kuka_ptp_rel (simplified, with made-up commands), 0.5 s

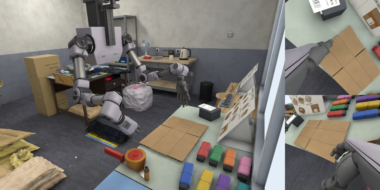R joints 25 22 80 63 -100 18, 495 -274 159, -54 63 -56, 82 25 -51, 70, tips 15 4 125, 24 89 126, 5 89 126, -15 89 122, -36 85 110. L joints 27 4 88 34 -102 96, 577 170 189, 7 -91 -40, -18 -40 90, 30, tips 56 -104 74, 30 -143 97, 5 -153 102, -20 -144 98, -44 -122 85. Torso joints 472. Base. Camera 1058 -900 646, -57 75 -35, 80 59 -3

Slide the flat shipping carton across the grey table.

R: PTP_REL {A1 0.87, A2 -2.35, A3 1.11, A4 -0.50, A5 1.52, A6 35.36}
R: GRIP(70.1)
L: GRIP(29.0)
